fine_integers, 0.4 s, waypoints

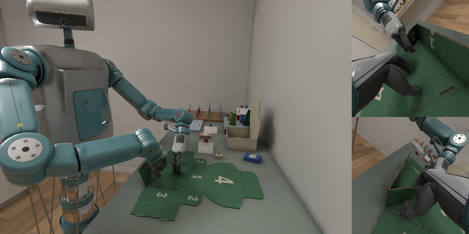R 425 -56 25, 2 13 -99, 12 98 13, 29, tips 15 16 107, 16 77 107, 6 44 75. L 477 41 17, 1 0 -100, -8 100 -1, 52, tips 15 -13 124, 21 -80 125, 4 -80 125. Base. Camera 627 -704 412, -20 95 -23, 98 21 1
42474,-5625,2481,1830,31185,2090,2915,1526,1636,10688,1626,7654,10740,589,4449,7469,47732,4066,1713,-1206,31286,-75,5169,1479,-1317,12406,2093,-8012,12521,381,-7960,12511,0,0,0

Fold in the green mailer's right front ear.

40401,-3006,1480,595,31288,2167,2732,1644,1784,10644,1621,7669,10745,588,4402,7446,47192,4323,-365,-1333,31443,6,3684,2380,-2234,12403,2097,-7829,12623,391,-7975,12583,4,7,0
